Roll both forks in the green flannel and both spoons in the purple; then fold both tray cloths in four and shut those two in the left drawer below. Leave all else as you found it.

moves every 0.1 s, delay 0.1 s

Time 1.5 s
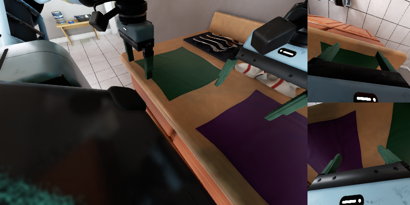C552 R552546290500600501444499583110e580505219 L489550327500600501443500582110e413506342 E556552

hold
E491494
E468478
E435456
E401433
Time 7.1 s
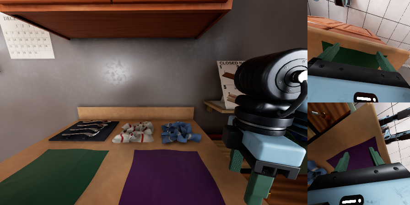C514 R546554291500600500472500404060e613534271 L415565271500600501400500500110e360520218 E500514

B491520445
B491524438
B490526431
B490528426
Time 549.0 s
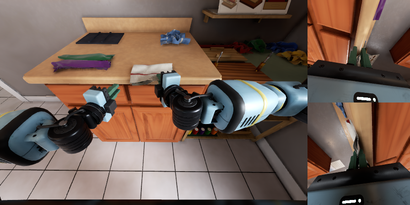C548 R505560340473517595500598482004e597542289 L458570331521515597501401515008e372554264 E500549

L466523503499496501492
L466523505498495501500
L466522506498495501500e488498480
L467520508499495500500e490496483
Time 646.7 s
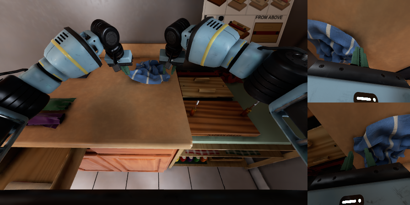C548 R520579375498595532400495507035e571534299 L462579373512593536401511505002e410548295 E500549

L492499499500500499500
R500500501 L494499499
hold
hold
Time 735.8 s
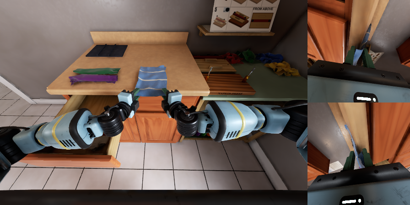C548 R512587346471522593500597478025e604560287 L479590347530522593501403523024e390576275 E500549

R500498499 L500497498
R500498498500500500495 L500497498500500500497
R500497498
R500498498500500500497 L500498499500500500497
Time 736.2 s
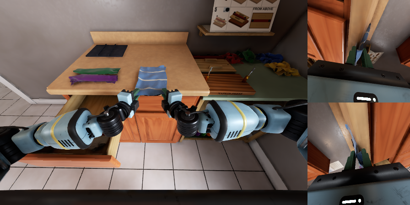C548 R513586346471522593501597478020e604559286 L479588346530522593501403523018e390576275 E500549

R500498499 L500498499
R500498499500500500497 L500498499
R500498499 L500498499
R500499499
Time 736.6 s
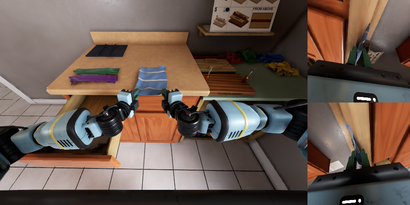C548 R513585345471522593501597478014e604559286 L479588346530522593501403523015e389576275 E500549

hold
hold
L500500500500500500497
R500500499501500500503 L500500500500500500496
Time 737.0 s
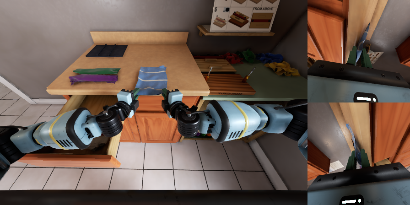C548 R513585345471522593501597478014e604559286 L479587346530522593501403523013e389576275 E500549

R500499498502500500500 L500500500500500500497
R500499498504500500500
R500499498506500500500 L500501500500500500497
R499500497507500500500
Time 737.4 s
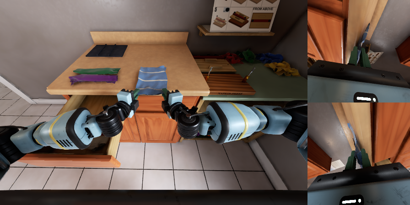C548 R513585344471516594500599483017e604561286 L479587346530522593501403523005e389576275 E500549

R499499496508500500503 L499501500500500500495
R500499497507501500500
R500499497506501500500e498502501
R500499498505500500500
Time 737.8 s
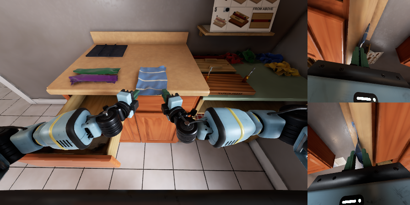C548 R512584343472506596500600493020e603564286 L479588346530522593501403523003e389576275 E500549

R500499498504500500500
hold
hold
hold
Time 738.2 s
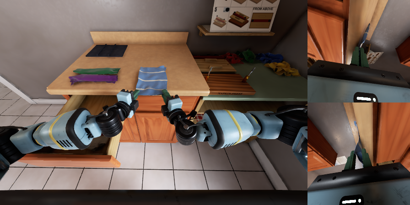C548 R512584342472503596500600497020e603564286 L479588346530522593501403523003e389576275 E500549

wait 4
R500501500501500500505
R500503500503500500500
R500504499504500500512
R500504499506499500500
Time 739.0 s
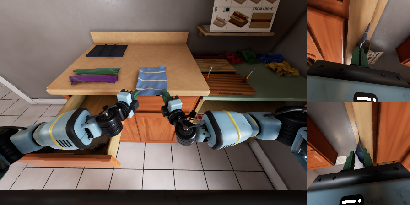C548 R512585342472500596500600501037e603566285 L479588346530522593501403523003e389576275 E500549

R500504499507499500500
R500504499507500501514
R500504499507500501500
R500504499507500500500
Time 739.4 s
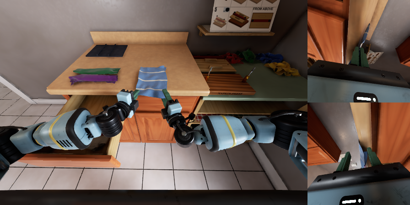C548 R512587342472489595500599511051e602569284 L479588346530522593501403523003e389576275 E500549

R500504499507500500500
R500504499507500500507
R500504499507500500500
R500504500507500500500
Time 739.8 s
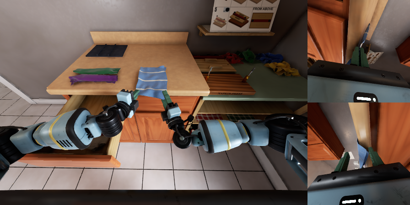C548 R512588341472479594500598522058e600573284 L479588346530522593501403523003e389576275 E500549

R500504500507500501504
R500504500508500501500e494504501
R500504500509500500500
R500503501509500500500
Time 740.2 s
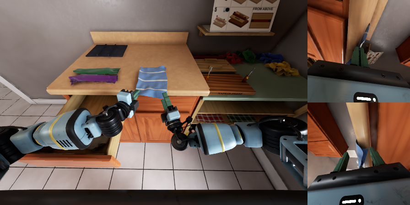C548 R512590341472468590499594533062e598575284 L479588346530522593501403523003e389576275 E500549

R500503502508500500500
R499502503507500500500
R499501504505500500503
R499500504503500500500
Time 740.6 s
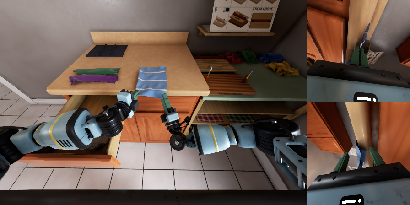C548 R512591343472459587499590543062e595578284 L479588346530522593501403523003e389576275 E500549

hold
R500500501
hold
hold
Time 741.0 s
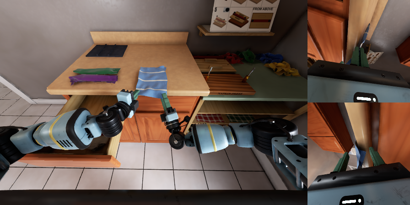C548 R512591343472458586499590544065e595578284 L479588346530522593501403523003e389576275 E500549

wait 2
R500500500500500500497
R500499500
R500498500500500500495
R500497500501500500500
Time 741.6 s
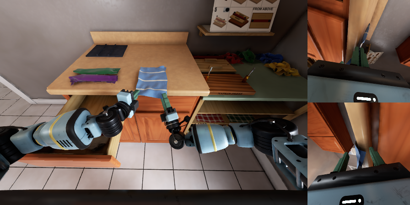C548 R512591343472458586499590544058e595578284 L479588346530522593501403523003e389576275 E500549

R500497500501500500494
R500497501501500500500
R500496501501500500495
R500496500
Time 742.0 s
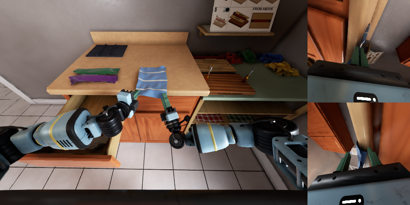C548 R512590343472457586499589545047e595577284 L479588346530522593501403523003e389576275 E500549

R500496500499500500495
R500497500
R500497500499500500495
R500497500
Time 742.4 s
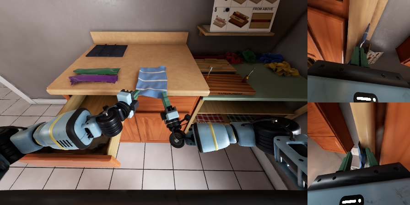C548 R512588343472457586499590544037e596576284 L479588346530522593501403523003e389576275 E500549

R500497500499500500496
R500497500498500500500
R500497500496500500497
R500498500496500500500
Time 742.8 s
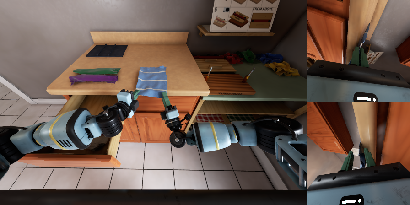C548 R512587343472459587499591542030e597575284 L479588346530522593501403523003e389576275 E500549

R500498500496500500496
R500497500496500500500
R500497500496500500497e503493502
R500498500495500500500
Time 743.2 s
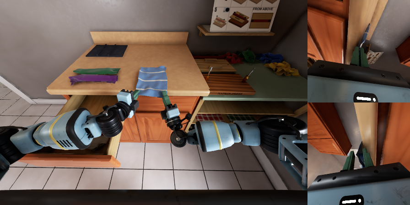C548 R512586343472465589499593536023e598574285 L479588346530522593501403523003e389576275 E500549

R500499500494500500500
R500499500494500500500
R500498501494500500496
R500498500494500500500
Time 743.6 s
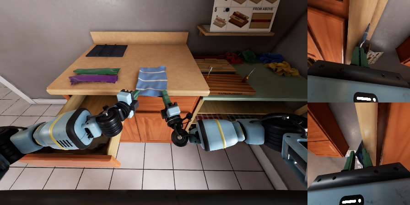C548 R512585343472473592499596528019e600572285 L479588346530522593501403523003e389576275 E500549

R500499500494500500497
R500499500496500500500
R500499500498500500500
R500500500
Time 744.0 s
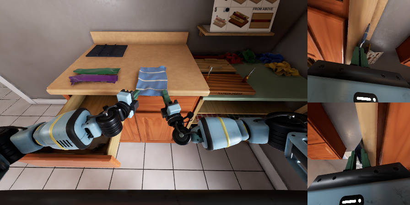C548 R512584344472479594499598521016e601570285 L479588346530522593501403523003e389576275 E500549

hold
hold
R500500500500500500503
hold
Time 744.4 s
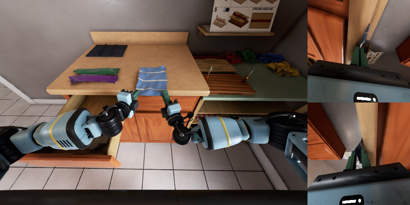C548 R512584344472480594499598521019e601570285 L479588346530522593501403523003e389576275 E500549

R500501499499500500497
R501501498499500500494
R501502498498500499500
R501502498497500499495
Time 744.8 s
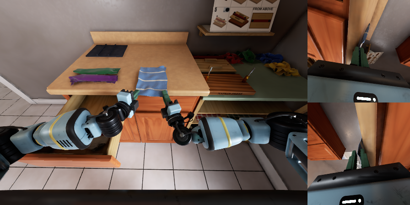C548 R512585343471482594500598519013e601570284 L479588346530522593501403523003e389576275 E500549

R500502498497500500500
R500502498497500500495
R500502498497500500500
hold
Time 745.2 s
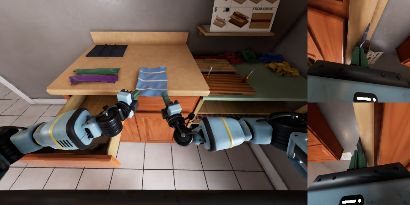C548 R512586342471486595500599514002e602570284 L479588346530522593501403523003e389576275 E500549

hold
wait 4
R500498500498500500500 L500498500
R500495500496500500500 L500496500
R500493501492501500500e502488504 L500493500499500500500
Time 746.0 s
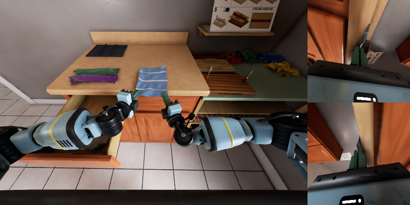C548 R512585342471488595500599512002e602569284 L479587346530522593501403523003e389575275 E500549

R500492502489501500500 L500492501498500501500
R500490502488500500500 L500491501497500501500
R500490502487500499500 L501490500497500500500
R500489501487500499500 L501489500497499500500
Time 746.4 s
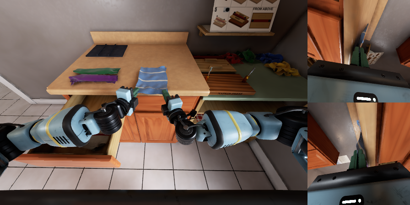C548 R512581343472503596500600497002e604562286 L479584346529525592501403526003e389572277 E500549

R500488501487500500500 L500489501
R500488502487501500500 L500488502498499500500e501489506
R500487501487501500500 L500487502497499500500
R500483501488500500500e501475504 L500484501495500501500
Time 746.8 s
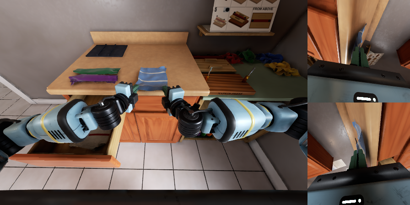C548 R512576343473522594500597477002e604555287 L479578347528528592501404529003e390568280 E500549

R500480501489500500500 L500481500494500501500
R500475501489500499500 L500476500493500501500
R500472501490500500500 L500473500491500500500
R500470502490500500500 L500472501490500500500
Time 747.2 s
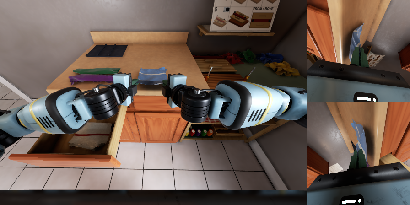C548 R512566344473537589501592462002e605543289 L479569347528536589501407538003e391560283 E500549

R500470502490500500500 L500471501490500501500e504472509
R500469501491500500500 L500470501491500501500e506471509
R500469501491500500500 L500470500491500501500
R500469501490500500500 L500470500490500501500
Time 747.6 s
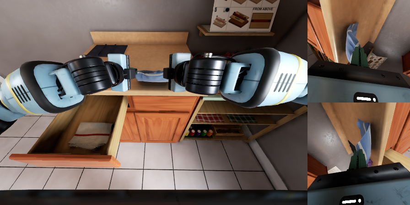C548 R512553344473549583501586449002e604533289 L479556348528549583501414550003e393549287 E500549

R500468501491500500500 L500469500490500500500
R500470500492500499500e494475499 L500471499491500500500e505488505
R500470499492500499500 L499471498492500501500e507476504
R500470498492500500500 L500471498493500501500
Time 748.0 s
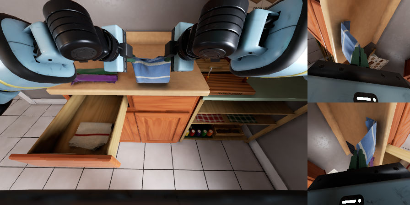C548 R512540345473560576502579438002e601523288 L479543348528560575501421562003e397539290 E500549

R500471498492500500500 L500471497493499501500
R500470498492501500500 L500471497492499500500
R500472498492501500500 L500473497492500500500
R500475497493500500500 L500476496492500501500
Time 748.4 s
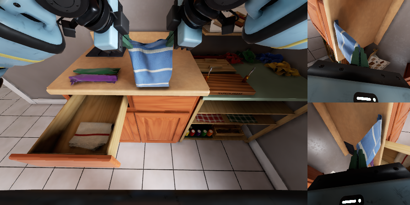C548 R512527343473569568501570429002e597515288 L479530347527568568501429570003e401529291 E500549

R500480495493500500500 L500481494492500501500
R501488492493500500500 L500488491493500500500
R500497489493500500500e498493498 L500497490493500500500
R500506489493500500500 L500506489494500500500
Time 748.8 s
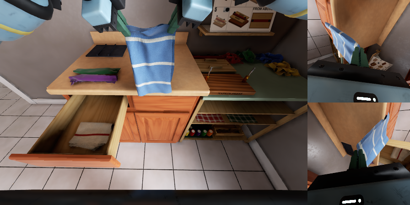C548 R512520341473575560501563422002e594511288 L479523344527575560502437578003e405524292 E500549

R501513490494500500500 L500513489494500500500
R501518492495500500500 L500519492495500500500
R500521494495500500500 L500521494495500500500
R500523496496500500500 L499523496496500500500
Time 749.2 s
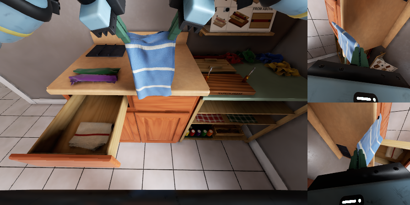C548 R513526336473580554501556417002e596514288 L479529339528580554502444583003e404528292 E500549

R500524498496500500500 L499524498497500501500
R500523498497500499500 L500523499497500500500
R500521498497500499500 L501520498497500500500
R500517498498500500500 L500517498497500500500
